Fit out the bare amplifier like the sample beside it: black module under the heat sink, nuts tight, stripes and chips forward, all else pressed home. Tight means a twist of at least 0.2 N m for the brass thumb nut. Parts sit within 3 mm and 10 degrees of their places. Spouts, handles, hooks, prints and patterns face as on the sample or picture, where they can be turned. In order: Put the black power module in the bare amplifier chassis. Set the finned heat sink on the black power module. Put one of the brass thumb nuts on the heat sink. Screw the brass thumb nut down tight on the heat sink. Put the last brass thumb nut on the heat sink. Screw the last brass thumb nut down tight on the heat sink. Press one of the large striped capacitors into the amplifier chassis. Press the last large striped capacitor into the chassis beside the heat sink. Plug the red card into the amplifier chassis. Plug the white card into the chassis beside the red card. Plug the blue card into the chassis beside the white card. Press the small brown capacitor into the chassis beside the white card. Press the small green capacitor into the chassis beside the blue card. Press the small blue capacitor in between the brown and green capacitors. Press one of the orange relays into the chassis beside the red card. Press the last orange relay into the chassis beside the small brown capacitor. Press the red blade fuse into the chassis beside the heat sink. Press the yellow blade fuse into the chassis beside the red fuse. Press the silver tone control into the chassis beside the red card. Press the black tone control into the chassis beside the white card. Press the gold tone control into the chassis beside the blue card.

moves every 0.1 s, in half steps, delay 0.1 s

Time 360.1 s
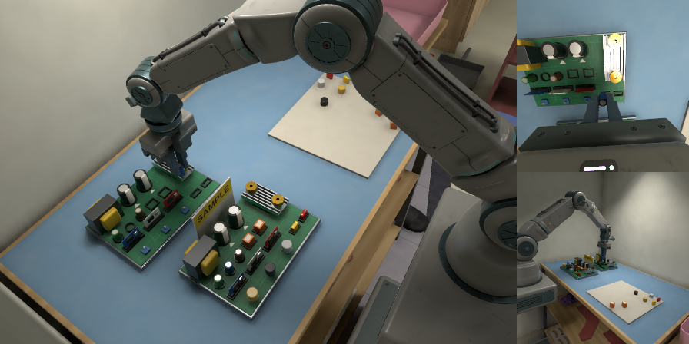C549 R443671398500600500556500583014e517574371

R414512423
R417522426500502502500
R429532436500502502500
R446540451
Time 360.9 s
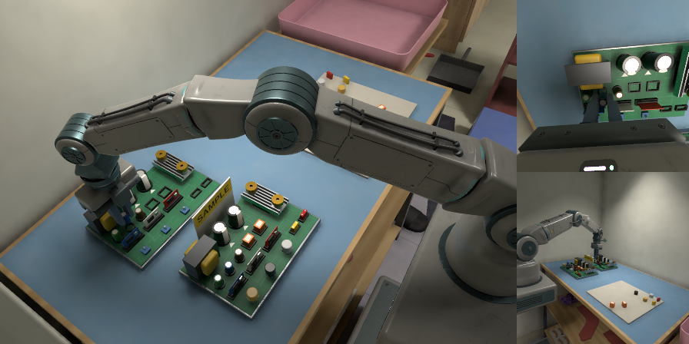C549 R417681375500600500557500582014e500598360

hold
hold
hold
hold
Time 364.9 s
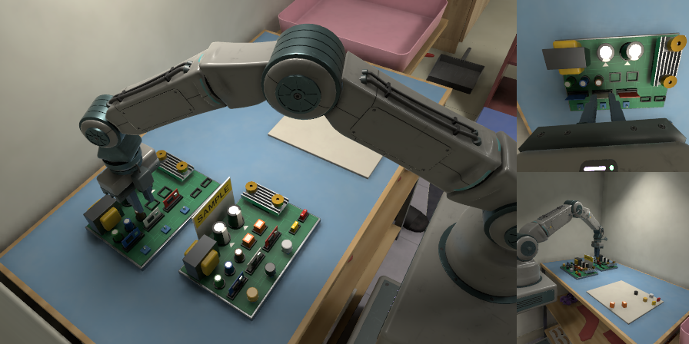C549 R430674381499600500554500584021e508584362

R607482549500490498500
R607486549500490498500
R607490551500492498510
R606492553500492498500
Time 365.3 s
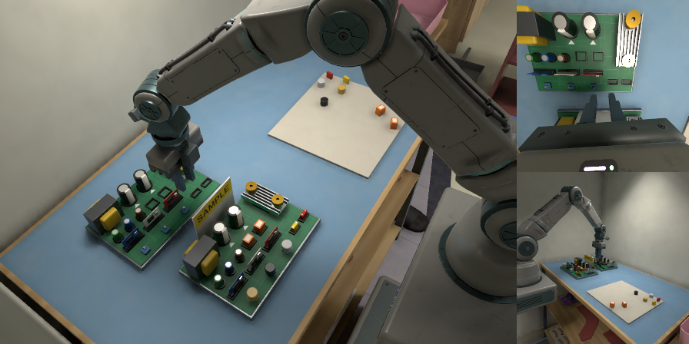C549 R452671391499600500549500587027e522567367

R606494553500490498500
R607498551500490500500
R607498551502490500500
R607498551502492498500
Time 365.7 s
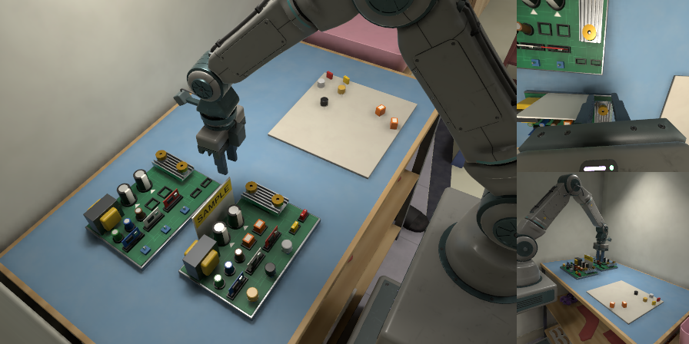C549 R474670401499600500543500590031e535558371

R606500553500490498500
R608500553500490500500
R608500553500490500500
R607500551500492498500
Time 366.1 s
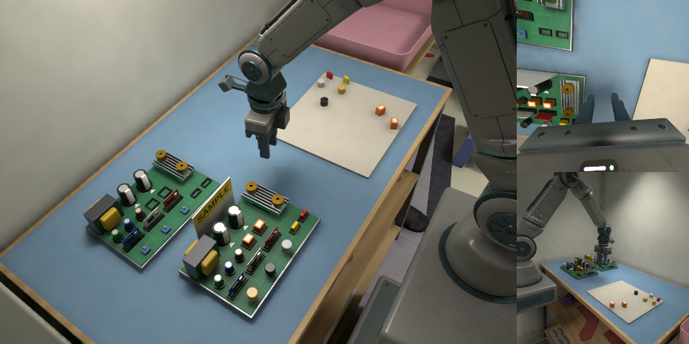C549 R496670412499600500537500593031e547552374

R605502551500492498500
R607504551500492498500
R608506553500490500500
R606506553500490500500
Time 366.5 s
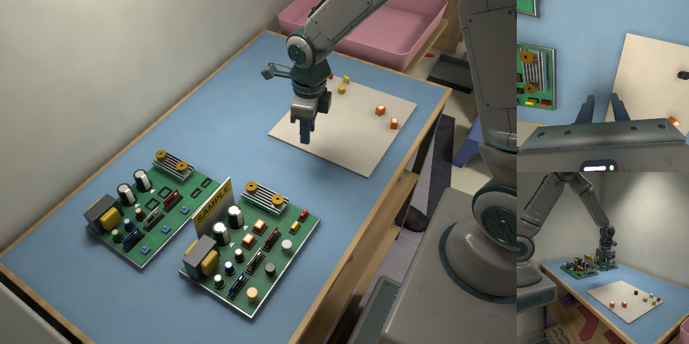C549 R518670421500600500531500595031e558548377

R606508553500490500500
R607510551500492498500
R607512551500492498500
R607514551502492500500
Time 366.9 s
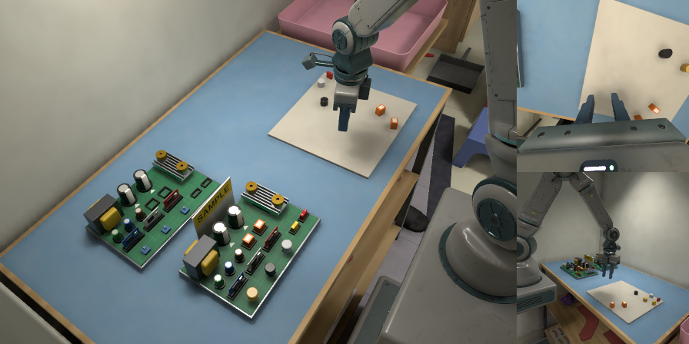C549 R540672432500600500524500597031e568547381

R605518551502490500500
R605524551500490500500
R594528547500492500500
R581530540500494500500
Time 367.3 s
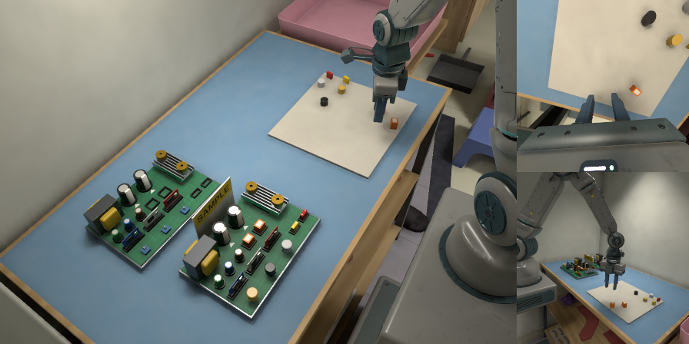C549 R562676441500600500518500598031e577549388

R556530528
R532532516
R513526506502498500500
R504516501
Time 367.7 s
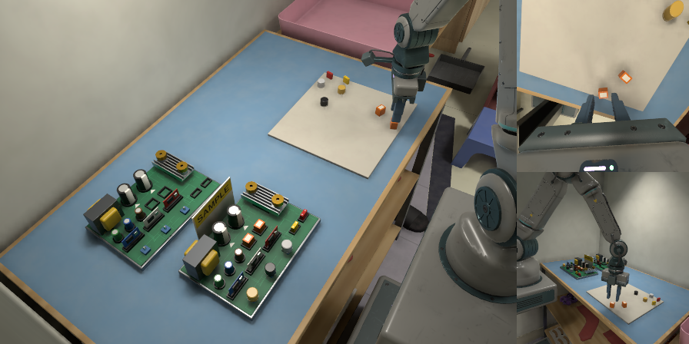C549 R572683446500600500516500599031e582553395

R500506500
hold
hold
R500500498
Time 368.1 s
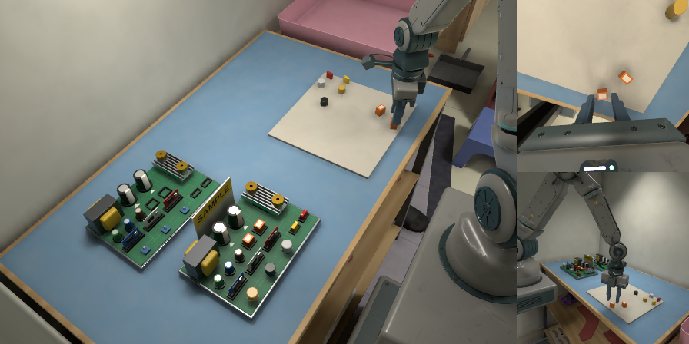C549 R572684446500600501515499599031e582553396

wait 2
R500500500
R500502500
R500508500
R500514498
R500520498
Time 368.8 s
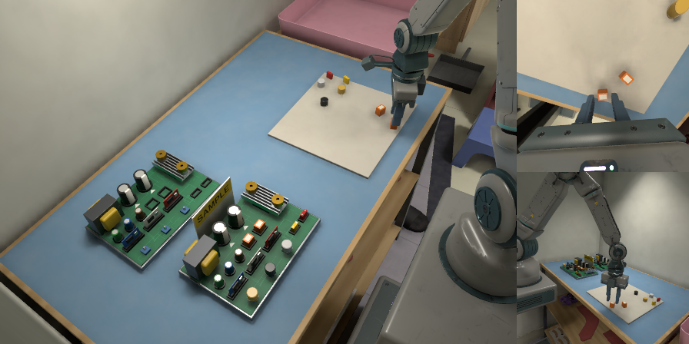C549 R572685446500600501515499599031e582554397

R500520500
R500516500
R500510500
hold
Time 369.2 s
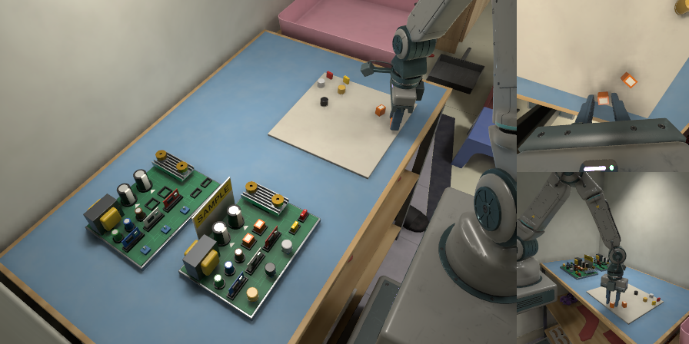C549 R572689446500600501515499599031e581556399

hold
R500500500500500500469
hold
hold
